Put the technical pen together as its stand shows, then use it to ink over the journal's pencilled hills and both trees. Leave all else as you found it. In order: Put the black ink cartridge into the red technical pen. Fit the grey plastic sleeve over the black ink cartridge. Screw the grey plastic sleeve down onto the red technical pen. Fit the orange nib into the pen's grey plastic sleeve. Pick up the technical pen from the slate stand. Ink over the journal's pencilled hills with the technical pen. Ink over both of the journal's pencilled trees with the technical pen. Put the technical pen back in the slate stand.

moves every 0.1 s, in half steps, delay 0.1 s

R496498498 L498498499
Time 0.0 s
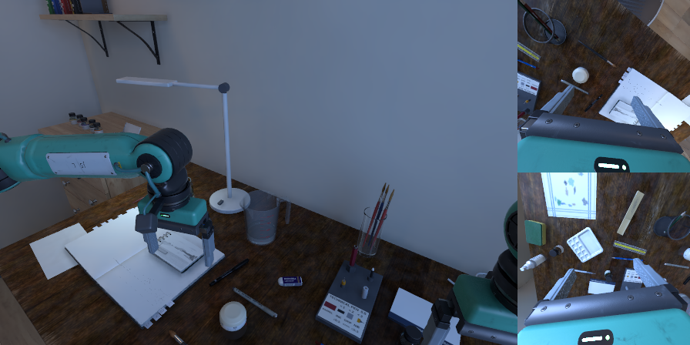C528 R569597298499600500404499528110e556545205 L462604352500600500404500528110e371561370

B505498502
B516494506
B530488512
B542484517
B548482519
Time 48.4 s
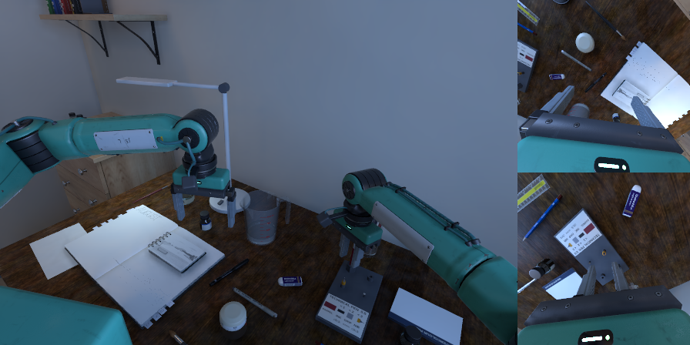C528 R558637380501600500446500584031e584582290 L470604379500600500402500521110e378560390

R498530499500466500500
R498530499500466500500
R498528499501466498500
R498526499501468498500
R497522496500472500500
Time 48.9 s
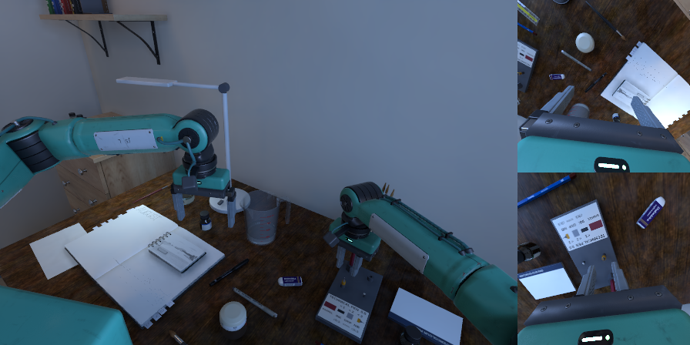C528 R558645380501600500423500564031e584585290 L470604379500600500402500521110e378560390

R498516499500480500500
R498508499500488500500
hold
hold
hold
R498506499
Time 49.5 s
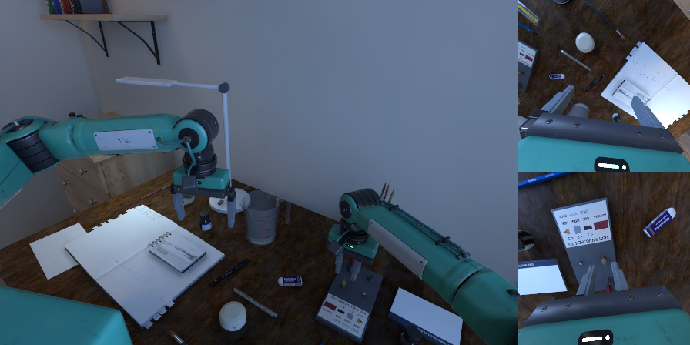C528 R558648380500600500417500555031e584585290 L470604379500600500402500521110e378560390

R498514499
R498526499
R498530499
R498528499e498500508
R498520499e498498508
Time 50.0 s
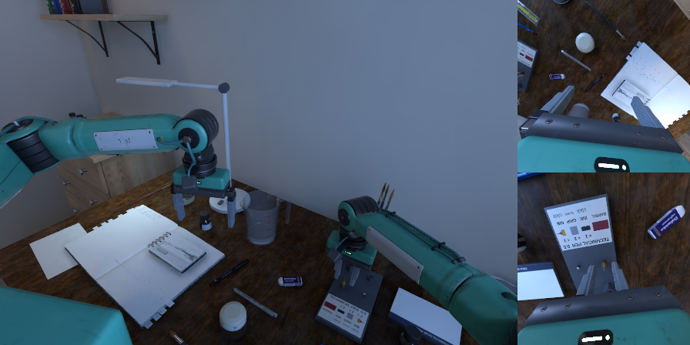C528 R558654380500600500417500555031e584587291 L470604379500600500402500521110e378560390

Re499504502
hold
hold
R498500499500500500469
R498498499
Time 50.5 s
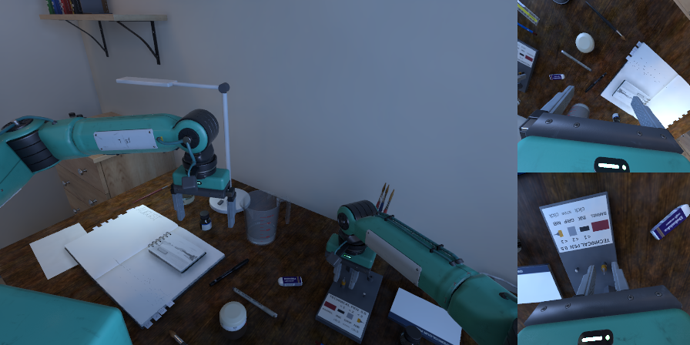C528 R558656381500600500417500555031e584587291 L470604379500600500402500521110e378560390

hold
hold
hold
R496484498
R496468498
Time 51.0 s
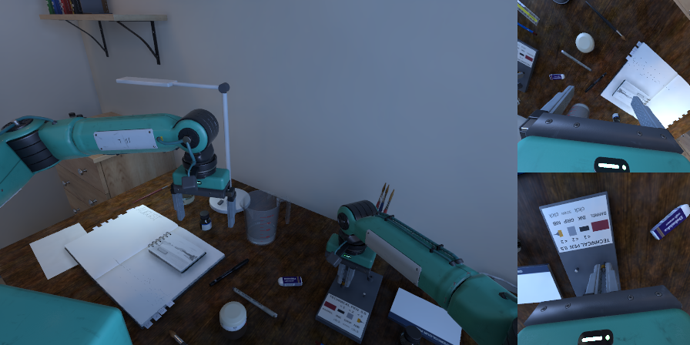C528 R558656381500600500417500555009e584587291 L470604379500600500402500521110e378560390

R498444499
R498422499
R496406498
R499400502e499470506 Le503502499
R511406519
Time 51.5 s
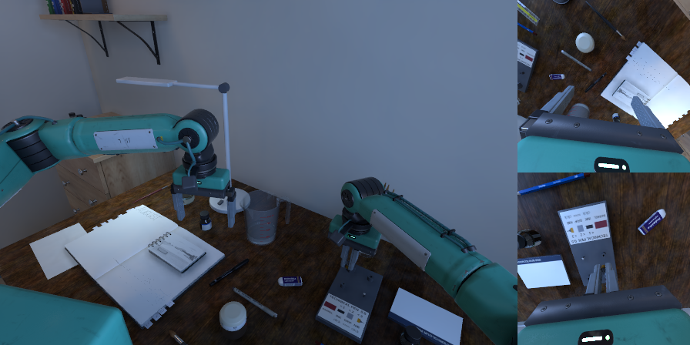C528 R558635381500600501417500555009e584582290 L470604379500600500402500521110e378560390

R524422538
R536456555
R540486561
R531504548
R517510526
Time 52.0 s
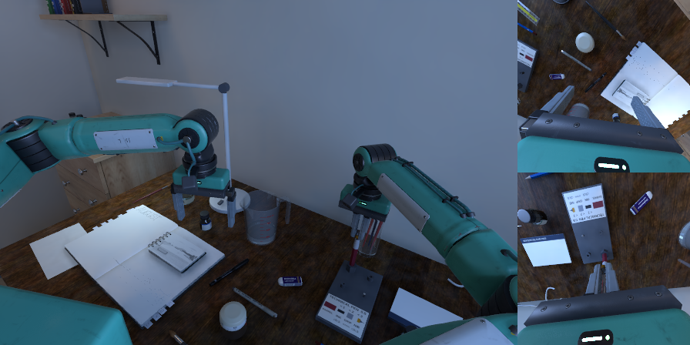C528 R566626394500600500417500555009e581579301 L470604379500600500402500521110e378560390

R506508510
hold
hold
hold
R496502498
R496506498
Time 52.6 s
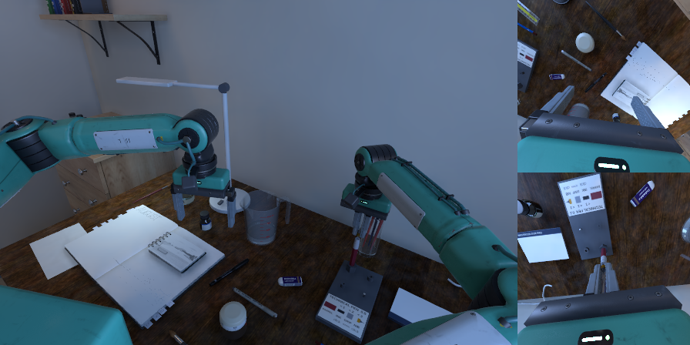C528 R567627395500600500417500555009e580580302 L470604379500600500402500521110e378560390

R498508499
R498508499
R498512499
R497514496
R497514496
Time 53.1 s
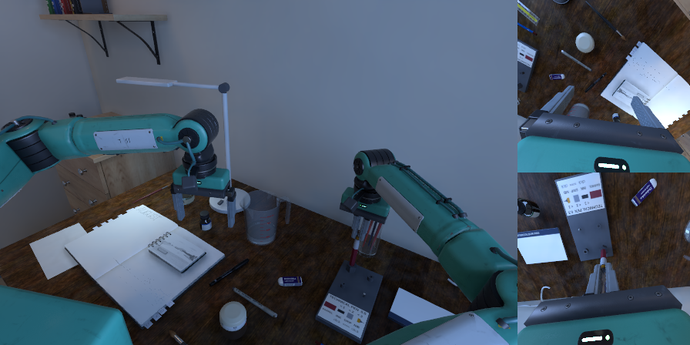C528 R567630395500600501417500555009e580581302 L470603379500600500402500521110e378560390

R499518497
R500520500500500500500
R498516499
R499506497
R499498497e498494504
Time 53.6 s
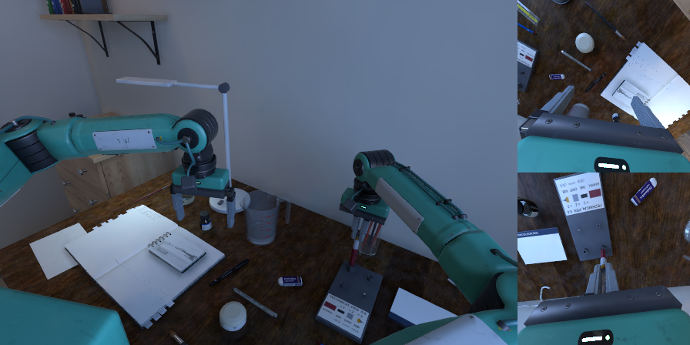C528 R567630395500600501417500555009e580581302 L470604379500600500402500521110e378560390

R499496497
hold
hold
hold
R498494499 L496498498500500500460
R498482499 L490494502499500497460
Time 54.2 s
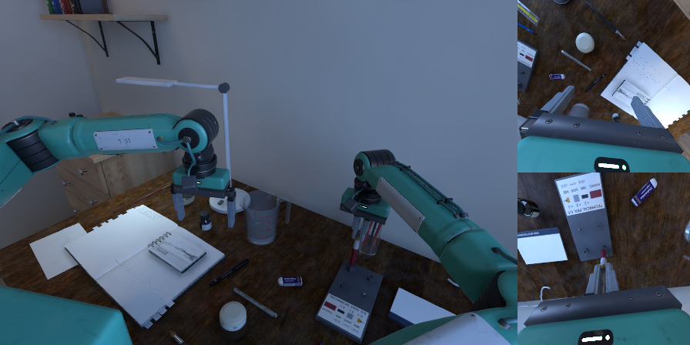C528 R567630395500600501417500555009e580580302 L470604379500600500402500521110e378560390

R496466498 L479488508497500492460
R492448498502500501500 L462480515495500487500
R483432499502498505500 L447472519493502481460
R465420499508498515500 L438462524491502476460
R444416496513498524500 L430456527490500473467
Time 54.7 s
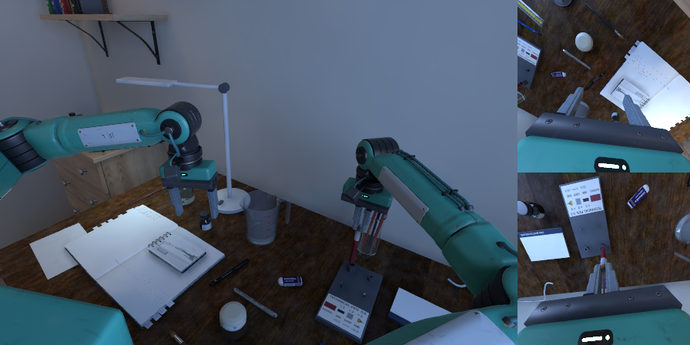C528 R565618395497600502416496555009e580577302 L462599383511599496403512521058e362563392

R432414494517496530500e503488488 L431450525489500471500
R427412495518496533500e502488490 L432446523489502471500
R422414496517496534500e501486494 L438442519489502471500
R418416495517496534500 L440440518489502471500
R416416496518496533500 L447436515488502470500
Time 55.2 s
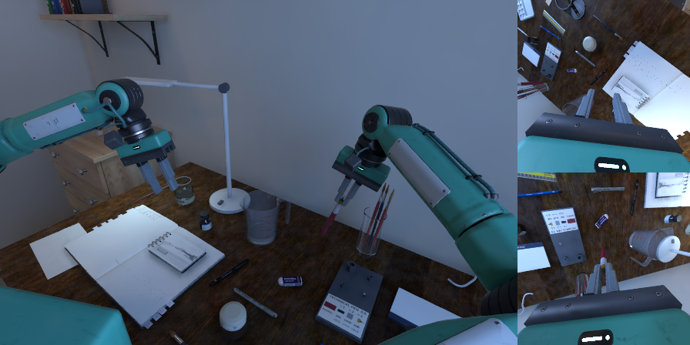C528 R547596395469594516420465549009e581573298 L445585389537592487410539520035e336570389

R414418495518496533500 L448434511488500470500
R412422494516496532500 L455432507489500471500
R411422491516496532500 L460430505489502471500
R409422491518496533500 L465428504488502470500
R409422491518496533500e498496504 L468426503489502468500e467512486
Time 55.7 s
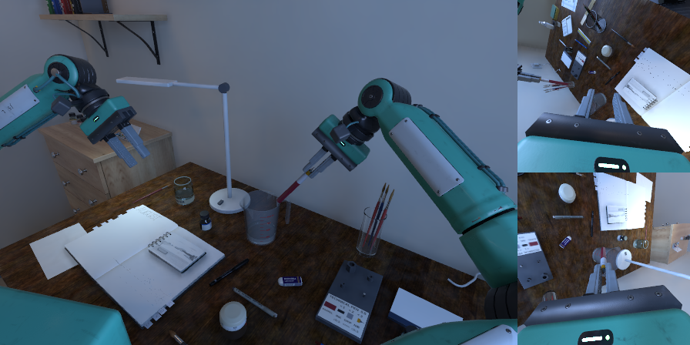C528 R524575393443577528433437539009e581573298 L433567392560577478425564516035e322575384

R410424489516496532500e498494504 L473426501490502469500
R409424486516496532500 L478422499489502471500
R409424486518496533500 L484420497488502470500
R411424487518496533500 L488420497488500470500
R415422484518496533500 L493422497490500469500
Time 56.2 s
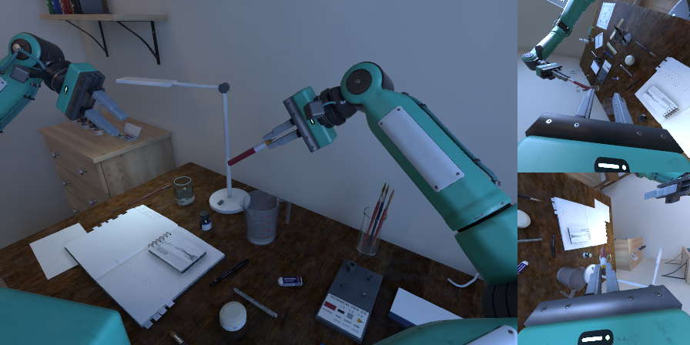C528 R500555390423552536455415526009e581573300 L427547392578554470446584509035e318577382

R416422481518494533500 L498420495490502469500
R419422480518494533500e493500519 L503420495489502471500e512504508
R423420479518496533500 L508420497488502470500e513498506
R430420476518496533500 L512422497489502468500e522502510
R435420474518496533500 L517422497490502469500
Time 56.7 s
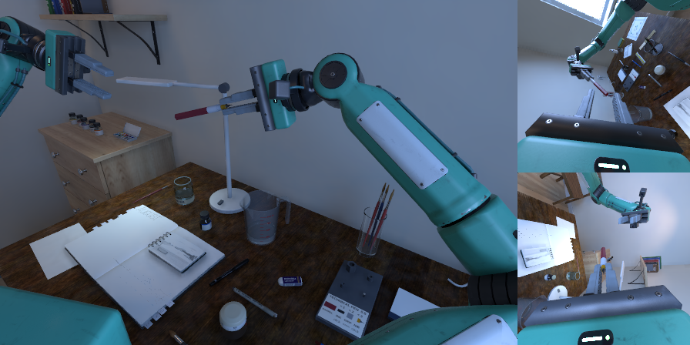C528 R479534386410522539481402511009e579572305 L428526392590527465471596500035e321578384

R444422474518496533500 L527432495490500473500
R455430474515496529500 L533446491492500479500
R468446478512498521500 L532470489495500487500
R481464484509498513500 L525488490
R489482490 L512498493
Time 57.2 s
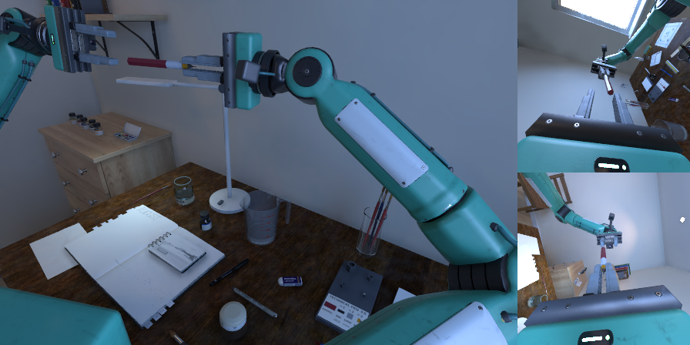C528 R468517380407496537504400499009e577573310 L435513391593509463489599495035e327578387

R495494496501500503500 L503498495
hold
hold
hold
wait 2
R497500496 L497498496
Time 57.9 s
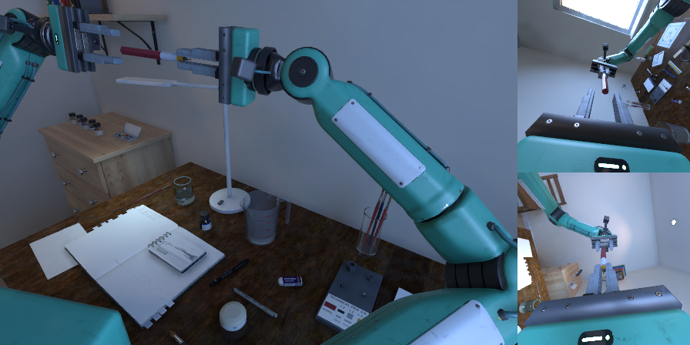C528 R467515379407492537507400497009e577573310 L436512390593508463489599494035e328578387

hold
hold
R498498499
hold
L503500495501500498500
L512504488499500497500
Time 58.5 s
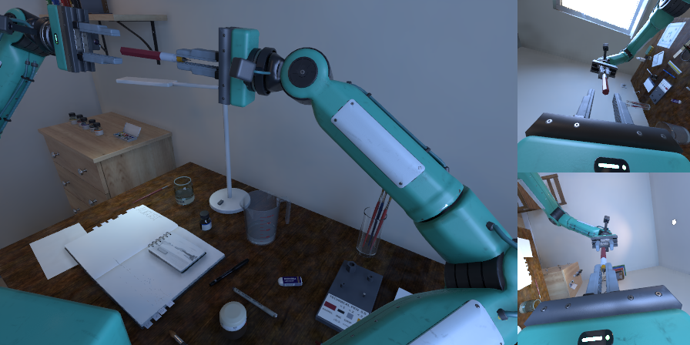C528 R467516380407492537507400497009e576573310 L436512390593508463490599495035e328578387

L524506482499500497500
L538506480
L546504477
L549502476
L543502478
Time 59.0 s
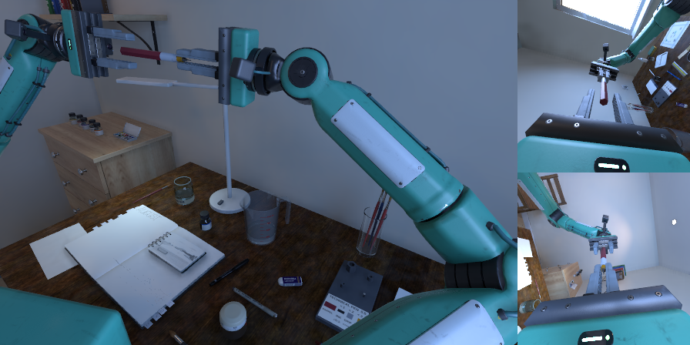C528 R467516380407492537507400497009e576573310 L447514385593507463491599494035e334578389

L532502484
L519500489
L507498494
hold
hold
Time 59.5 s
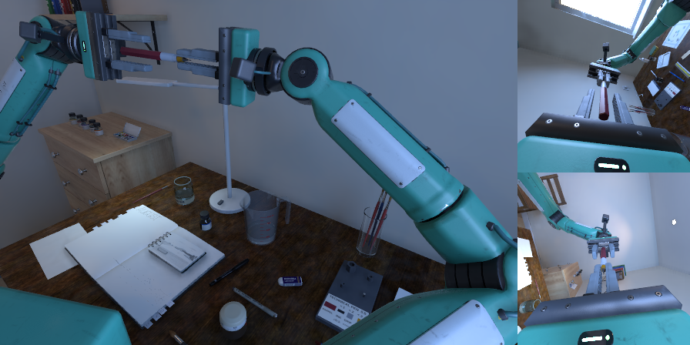C528 R467516380407492537507400497009e576573310 L452515383593507463491599494035e337577390

L496498498500500500464
hold
hold
hold
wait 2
R499498497500500500523
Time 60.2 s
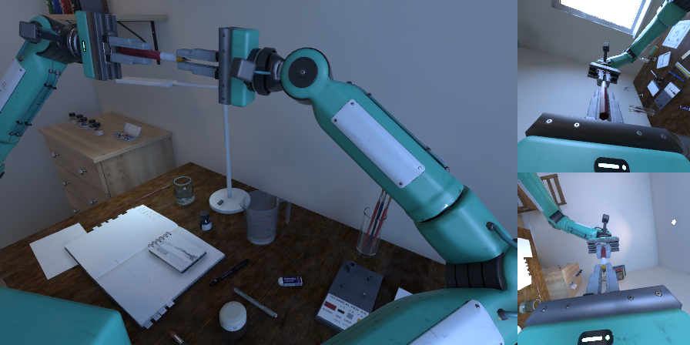C528 R467516380407492537508400497009e576573310 L452514383593507463491599494012e337577390

hold
hold
hold
R503500495
R511500492
